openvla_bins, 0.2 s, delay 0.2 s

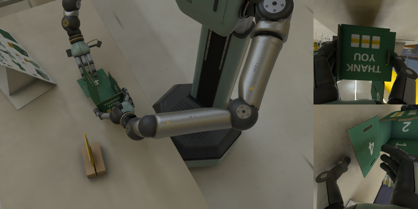R -287 -122 1427, 32 95 8, 21 1 -98, 66, tips 0 -43 145, 23 41 146, 0 40 146, -23 41 146. L -175 -3 1293, -48 -36 80, -83 47 -28, 109, tips 0 63 146, 23 -59 146, 0 -63 146, -23 -69 148. Camera 1198, 0 -53 -85

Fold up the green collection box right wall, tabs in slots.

129 129 127 128 128 128 132 128 128 128 128 128 128 128 128 128 128 128 128 128 134 138 128 128 128 189 128 128 128 128 128 128 128 128 128 128 128 128
